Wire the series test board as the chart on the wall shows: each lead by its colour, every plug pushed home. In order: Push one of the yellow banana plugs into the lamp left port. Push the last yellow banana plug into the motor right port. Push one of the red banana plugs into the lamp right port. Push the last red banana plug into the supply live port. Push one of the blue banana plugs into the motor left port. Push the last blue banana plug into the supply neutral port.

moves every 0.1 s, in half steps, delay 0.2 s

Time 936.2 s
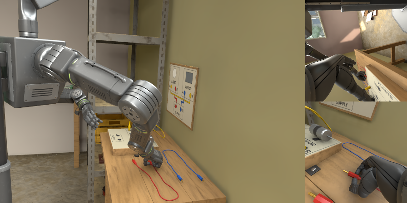C512 R510618488483591537591500541004t515527590i515549591m505537562r492534556l482533550e498529405 L442589530582557494507500600081t513510603i518411604m503410605r489410602l476412586e337561566

Rt502515492i502486492m500500497r500500498l501500498
Rt501510496i501490496r500500498
Rt501509496i501491496m500500497r500500498l500500498
Rr500500498l500500498
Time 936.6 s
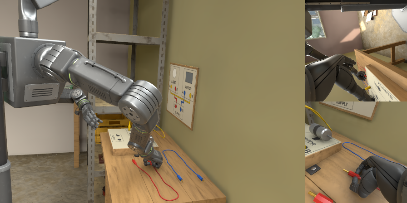C512 R510618488483591537591500541000t515529589i516547590m505537558r492534553l483533548e498529406 L442589530582557494507500600081t513510603i518411604m503410605r489410602l476412586e336561566

Rt502511494i502488493m500500498r500500498l500500498
Rt502514493i503487492m500500498r500500498l500500498
R499496498t502515492i503486491m500500498r500500498
R499490498t502517491i504484490r500501498
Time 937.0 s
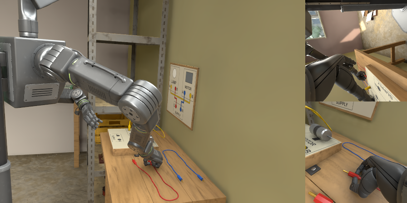C512 R510618488483591537591500541001t515529589i515548591m505537556r492533550l483533546e498529405 L442589530582557494507500600081t513510603i518411604m503410605r489410602l476412586e336561566

R498476501499498498500t502515493i503486492m500501498l500501499
R498458504t501510496i502490495r500501498l500501499
R495436511496494498500t500506498i501493497l500501499
R492414517492488496500r499501499l500501499
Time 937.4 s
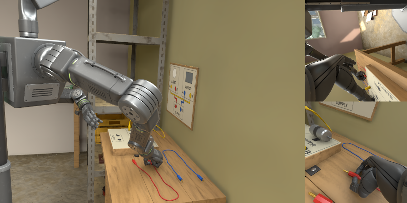C512 R510617488483591537591500541000t515529589i515548591m505537553r492534548l482533544e498528405 L442589530582557494507500600081t513510603i518411604m503410605r489410602l476412586e336561566

R487402528486480493500
R484398537481472489500t501507497r499501500
R481406547476466485500t502508496i502492495r500501500
R478418550473462484500t502510495i502490494e521474532
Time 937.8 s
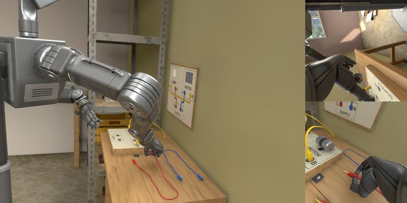C512 R510605490484593532589500545002t514529590i515548592m505538552r491535547l482535543e498523402 L442589530582557494507500600081t513510603i518411604m503410605r489410602l476412586e336561566

R477432552473460482500t502508496i502492495
R475442553475460481500t501506497i501493497
R477452552476460478500
R478458553477462477500
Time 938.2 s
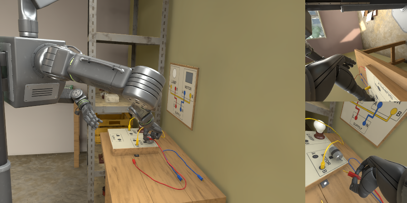C512 R507592497487598516579500562002t515529590i515548592m505538552r492536547l482535543e501519406 L442589530582557494507500600081t513510603i518411604m503410605r489410602l476412586e336561566

R478464553479462476500
R478468553481462474500
R477472552481462474500
R477476552482462473500e518488570
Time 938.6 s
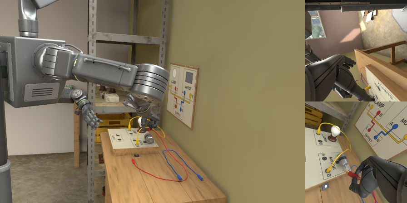C512 R504585505498600502563500578002t515528590i516548592m505538552r492536547l482535543e504517415 L442589530582557494507500600081t513510603i518411604m503410605r489410602l476412586e336561566

R477478552484462472500e515488569
R477482552486462471500e512488569
R478484550488462472500e508488569
R478488550490462471500
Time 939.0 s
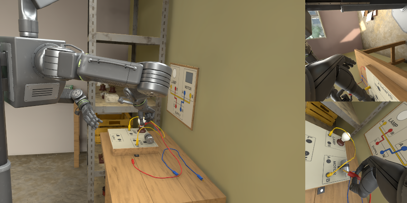C512 R501581513514599493545500589002t515528590i515548592m505538552r492536547l482535543e507516426 L442589530582557494507500600081t513510603i518411604m503410605r489410602l476412586e336561566

R477490552492462469500
R476492550493462468500
R477494552495462467500
R477496549498462468500
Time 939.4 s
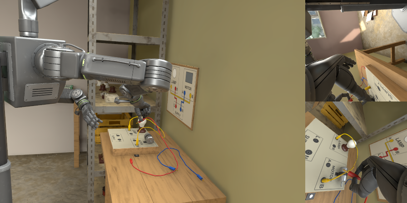C512 R498579522531595491525501597002t515528590i515548592m505538552r492536547l482535543e508514437 L442589530582557494507500600081t513510603i518411604m503410605r489410602l476412586e336561566

R477500549498462468500
R477502549501462468500
R476504550501462468500
R476508550503462469500e493502548
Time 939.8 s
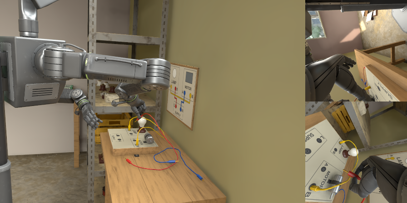C512 R495578530549587498504500600002t515528590i515548592m505538552r492536547l482535543e508514446 L442589530582557494507500600081t513510603i518411604m503410605r489410602l476412586e336561566

R476512550505462468500e492506546
R477514549508462468500
R477518549508462468500
R479522548511462469500
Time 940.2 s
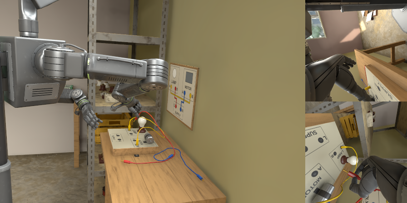C512 R492579539563577511483500598002t515528590i515548592m505538552r492536547l482535543e507515454 L442589530582557494507500600081t513510603i518411604m503410605r489410602l476412586e336561566

R478530546512462471500t501508497i502492495
R478536546513462469500t501509496i502490494
R477544544513462472500t501511495i502489493
R482550541513466477500t501512494i501488492
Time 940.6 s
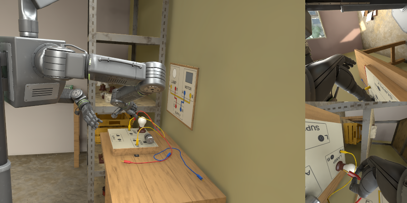C512 R489582548571564529462500593002t515528590i516548592m505538552r492536547l482535543e505519459 L442589530582557494507500600081t513510603i518411604m503410605r489410602l476412586e336561566

R483556533511472481500t501513493i501487491
R488556522510480486500t502514493e483550514
R492550513506486491500e484540513
R494538506t502512495i502489493e488530508
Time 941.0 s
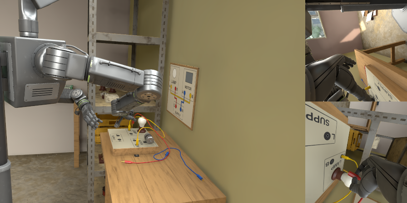C512 R486589556572551547445500584002t515529590i516547591m505538552r492536547l482535543e503527462 L442589530582557494507500600081t513510603i518411604m503410605r489410602l476412586e336561566

R497526502t501507497i501492496e492520506
Rt501506498i501494497e495512503
hold
hold
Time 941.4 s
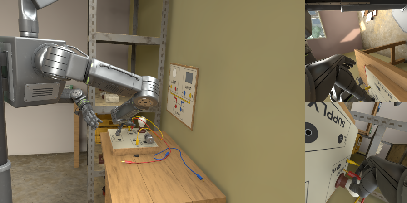C512 R484596558571547552440500580002t515529590i515547591m505538552r492536547l482535543e501532464 L442589530582557494507500600081t513510603i518411604m503410605r489410602l476412586e336561566

hold
hold
hold
hold
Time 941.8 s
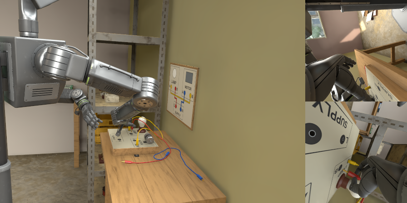C512 R485597558571547552440500580002t515528591i516548592m505538552r492536547l482535543e500533464 L442589530582557494507500600081t513510603i518411604m503410605r489410602l476412586e336561566

hold
hold
R501498497
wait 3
R499502498
R497504499
R496506501
R496506501
R497506499
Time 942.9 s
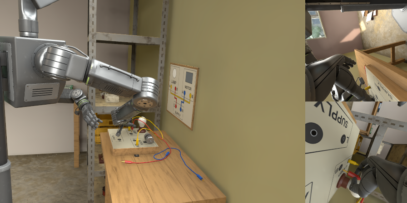C512 R485597558571547552440500580002t515528591i516548592m505538552r492536547l482535543e500533464 L442589530582557494507500600081t513510603i518411604m503410605r489410602l476412586e336561566

R499506498
R499506498
R498506497
R498506497
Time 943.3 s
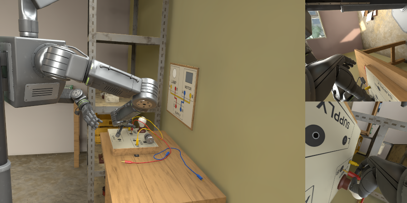C512 R484599558571547552440500580002t515528591i516548592m505538552r492536547l482535543e500534464 L442589530582557494507500600081t513510603i518411604m503410605r489410602l476412586e336561566

R499506498
R499504498
hold
hold
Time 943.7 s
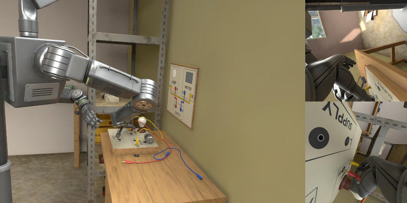C512 R484600558571547552440500580002t515528591i516548592m505538552r492536547l482535543e500535464 L442589530582557494507500600081t513510603i518411604m503410605r489410602l476412586e336561566

hold
hold
R499500498498500501500t501510495i501491494
R495500496496500505500t501511494i501490493
R494502494494500509500t502512494i502489493
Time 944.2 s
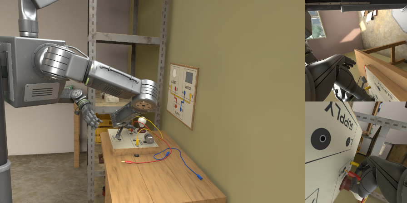C512 R484600558571547552440500580002t516528591i516548592m505538552r492536547l482535543e499535464 L442589530582557494507500600081t513510603i518411604m503410605r489410602l476412586e336561566

R492504496493500512500t501512495
R494508494492500510500t501512495i500488493
R497510495t502515493i503486492
R498512497t503517491i503484490
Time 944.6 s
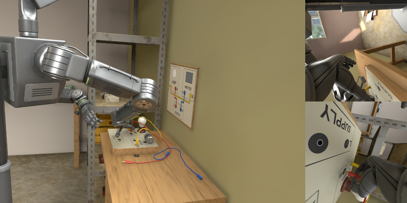C512 R483601558569552551440500580002t515529590i515547591m505538552r492536547l482535543e500534464 L442589530582557494507500600081t513510603i518411604m503410605r489410602l476412586e336561566

R499516496t504519489i504482488
R499516496t504520487i505480485
R499516496t504522485i505479483e496506505
R499518496
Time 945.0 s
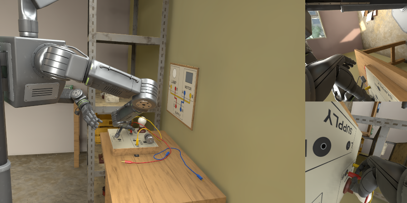C512 R483603557568554550440500580001t515530590i516548592m505538552r492536547l482535543e500534464 L442589530582557494507500600081t513510603i518411604m503410605r489410602l476412586e336561566

R501520497500500500500t505522486
R501522497
R501518497
R501522497
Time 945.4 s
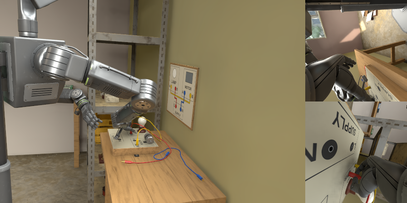C512 R483604557568554550440500580000t514530590i515548591m505538552r492536547l482535543e499535465 L442589530582557494507500600081t513510603i518411604m503410605r489410602l476412586e336561566

R501526497t504521486
R501528497
R502498499
hold
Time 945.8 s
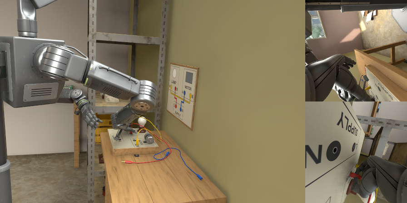C512 R483605557568554550441500580000t511530589i515548591m505538552r492536547l482535543e499536465 L441589530582557494507500600081t513510603i518411604m503410605r489410602l476412586e337561566

hold
hold
hold
hold
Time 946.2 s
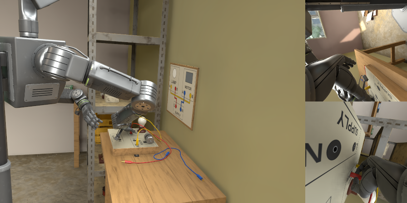C512 R483605557567555550440500580000t512530589i515548591m505538552r492536547l482535543e499536464 L442589530582557494507500600081t513510603i518411604m503410605r489410602l476412586e337561566

R498496497
R498494497
hold
hold
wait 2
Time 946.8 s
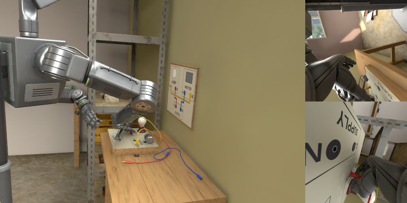C512 R483605557568554550440500580000t513530589i515548592m505538552r492536547l482535543e499536464 L442589530582557494507500600081t513510603i518411604m503410605r489410602l476412586e336561566

hold
R499498498
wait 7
Rt502516491i503484489
Rt501505498i501494498
Rt500499500i499500500
Rt500499500i499501500
Rt500498500i500502499
Rt500498500i500502499
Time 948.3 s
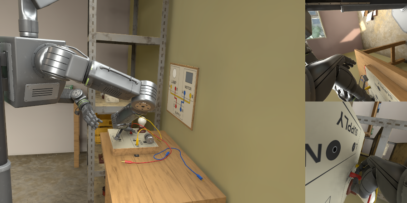C512 R483605557568554550440500580002t513529590i515549593m505538552r492536547l482535543e499536464 L442589530582557494507500600081t513510603i518411604m503410605r489410602l476412586e336561566

Rt500496500i500503499
Ri500503500
Rt501498500i500503500m500499502r500500501l500500501
Rm500500505r500497503l501498502
Rt501500501m500500505r500498505l500498504
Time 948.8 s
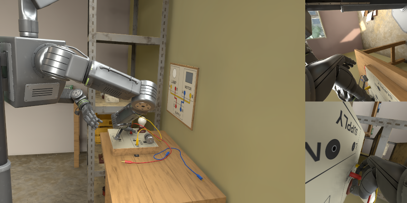C512 R483605557568554550440500580008t513525589i515553592m505538552r492536547l482535543e499536464 L442589530582557494507500600081t513510603i518411604m503410605r489410602l476412586e336561566

Rt501500501m500500505r500499503l500499503
Rm500500505r500500502l500500502
Rr500500502l500501503
R499498498m500499503
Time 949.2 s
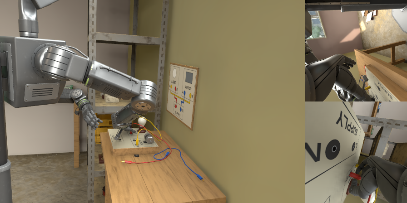C512 R483605557568554550440500580009t514524590i515554592m505537558r492534551l482533546e499536464 L442589530582557494507500600081t513510603i518411604m503410605r489410602l476412586e336561566

R498490497m500500502l500500501
R494480492m500500502r500500502l501500501 L498498497
R492462484498502504500m500500502 L495498496
R489446469494506509500 L492498496
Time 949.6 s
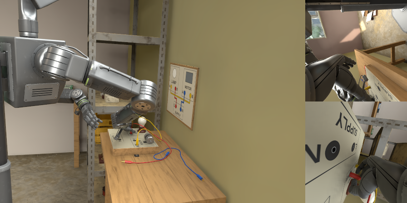C512 R483605557568554550440500580009t514524590i515554592m505537561r492534553l481534549e499536464 L442589530582557494507500600081t513510603i518411604m503410605r489410602l476412586e336561566

R490434449489512519500r500500501l500499501 L488496496
R494430430483518528500r500500501e529426461 L487494494
R500438421478522536500m500500499 L484494494
R505450417478522539500 L484494494
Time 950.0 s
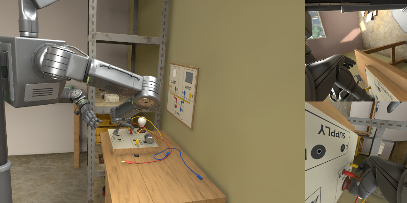C512 R482598553566558547443500582009t514524590i515554592m505537563r492533555l482533549e502530461 L441589530582557494507500600081t513510603i518411604m503410605r489410602l476412586e335560566

R508464418476524540500 L484496494
R512474420477524542500 L484496494
R514480421480524542500 L483496492
R516486422481524544500 L481496493
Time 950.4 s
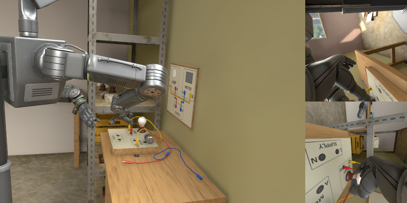C512 R482590540557576531453500588009t514524590i515554592m505537562r492533555l482533550e507519453 L438588529582557494507500600081t513510603i518411604m503410605r489410602l476412586e333559566

R516492422484524544500 L481496493
R517496424484524544500e502464431 L482496495
R518500423487524545500e498474429 L484496494
R519504425487524545500e494488422 L484496494
